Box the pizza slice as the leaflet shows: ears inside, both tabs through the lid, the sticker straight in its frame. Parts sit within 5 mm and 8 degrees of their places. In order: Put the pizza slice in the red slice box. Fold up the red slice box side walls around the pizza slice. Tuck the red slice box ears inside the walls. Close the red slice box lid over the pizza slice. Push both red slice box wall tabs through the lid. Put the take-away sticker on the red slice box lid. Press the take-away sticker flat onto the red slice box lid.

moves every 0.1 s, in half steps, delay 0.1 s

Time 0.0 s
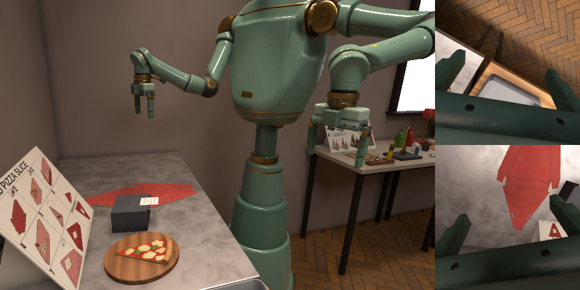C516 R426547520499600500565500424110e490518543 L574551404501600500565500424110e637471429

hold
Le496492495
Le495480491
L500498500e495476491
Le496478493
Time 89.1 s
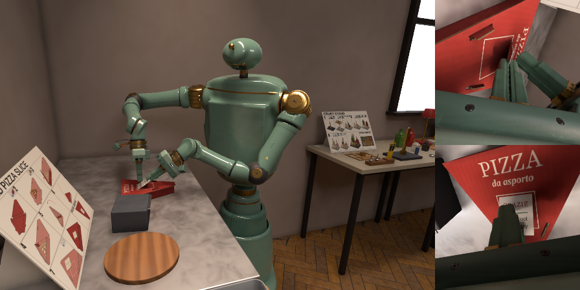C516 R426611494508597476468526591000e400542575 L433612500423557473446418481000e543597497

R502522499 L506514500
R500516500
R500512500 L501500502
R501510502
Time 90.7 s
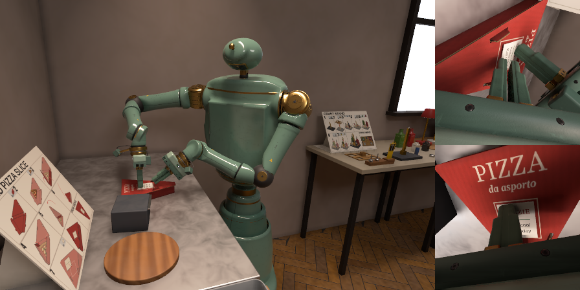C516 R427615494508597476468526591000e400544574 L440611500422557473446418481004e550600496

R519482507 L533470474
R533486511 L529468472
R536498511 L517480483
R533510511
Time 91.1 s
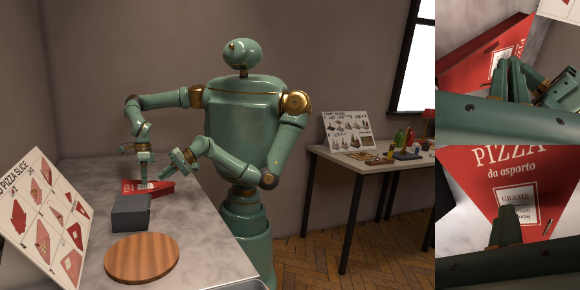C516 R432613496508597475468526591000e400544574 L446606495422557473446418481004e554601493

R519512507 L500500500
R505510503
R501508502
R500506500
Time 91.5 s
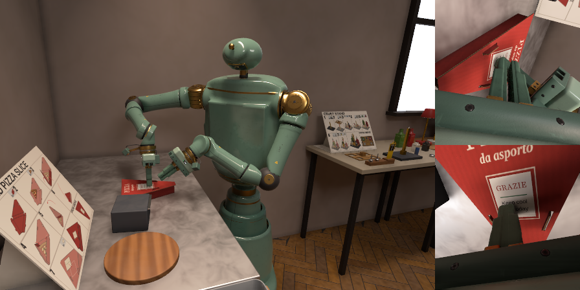C516 R435616497508597476468526591000e400545574 L446606495423557473446418481004e554601493

R500504500
R500502500
R500490500
R500478500
R500480500
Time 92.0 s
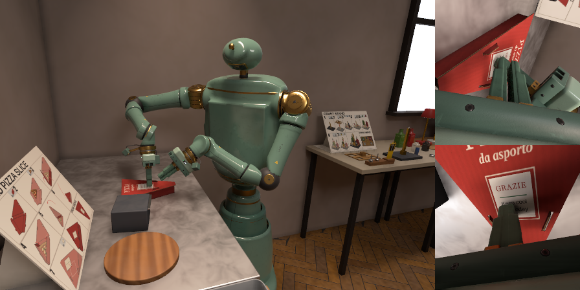C516 R435614497508597475468526591000e400544574 L446606495423557473446418481004e554601493

R501492502
hold
hold
R497472508500500500540 L507484484500500500536
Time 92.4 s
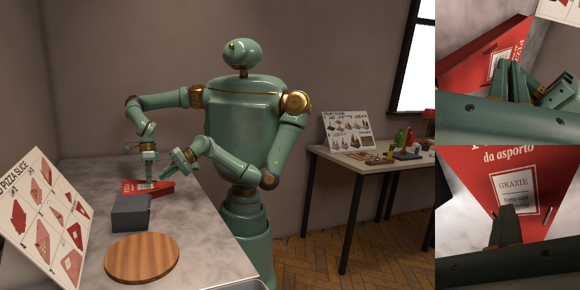C516 R435612497508597476468526591000e400544574 L446606495423557473446418481004e554601493

R488444520 L514468467
R474438546 L516458457
R462446569 L517456452
R459454572 L515460456
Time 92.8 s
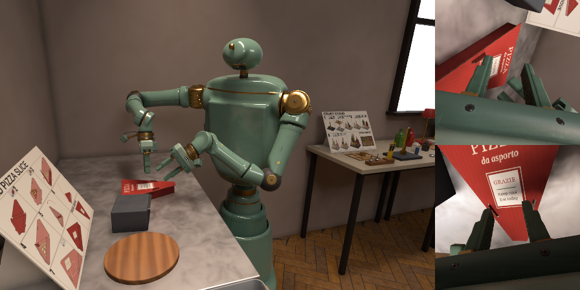C516 R429600507508597475468526591040e400538588 L449598486423557473446418481040e555599488

R466464558 L514468464
R482480534 L509480479
hold
hold
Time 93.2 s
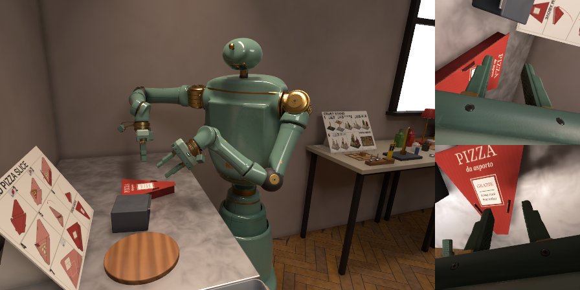C516 R425595515508596475468526591040e402535598 L451593481423557473446418481040e555598485

L500500500
hold
hold
hold
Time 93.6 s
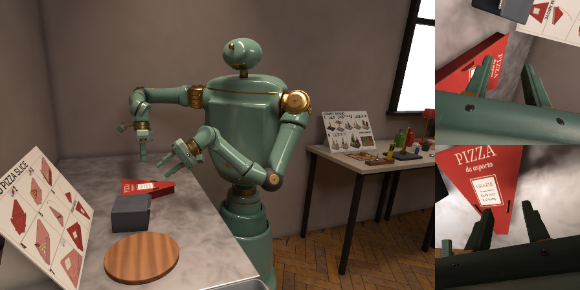C516 R425595515508597475468526591040e401535598 L451593481423557473446418481040e555598485

hold
hold
hold
hold
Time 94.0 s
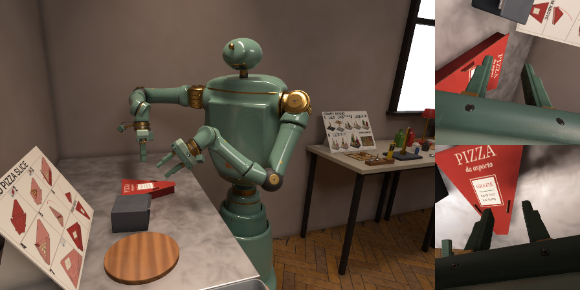C516 R425595515508597475468526591040e401535598 L451593481423557473446418481040e555598485

done
